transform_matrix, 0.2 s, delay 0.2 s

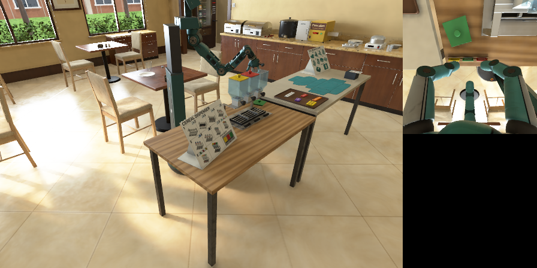R 515 -253 989, 0 0 -100, -99 10 0, 48, tips 0 -32 152, 28 16 152, -28 16 152. Base. Camera -547 -2029 1613, 27 82 -51, 95 -32 -2
matrix: -0.101 -0.995 0.001 0.515 -0.995 0.101 0.003 -0.253 -0.003 -0.001 -1.000 0.989; gripper: 0.048; thumb: 0.000 -0.032 0.152; index: 0.028 0.016 0.152; middle: -0.028 0.016 0.152
base: 0.000 0.000 0.000

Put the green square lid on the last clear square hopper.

matrix: -0.101 -0.995 0.001 0.515 -0.995 0.101 0.003 -0.253 -0.003 0.000 -1.000 0.951; gripper: 0.049
